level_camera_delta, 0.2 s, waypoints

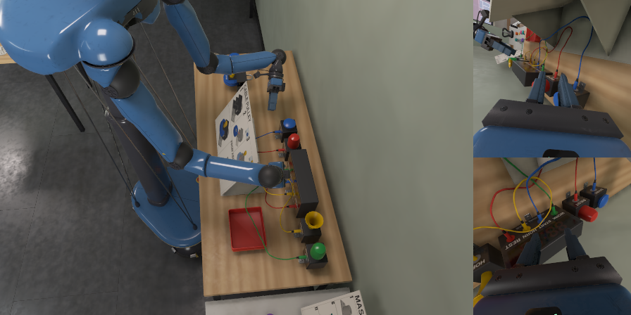R 177 1195 677, 31 80 51, -7 -51 86, 47. L 155 1198 1018, -12 55 -82, -9 82 56, 27. Base. Camera 1379, 0 85 53, 100 0 0

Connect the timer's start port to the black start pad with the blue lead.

R486432486499510498523 L478434510500486490543 B500500500
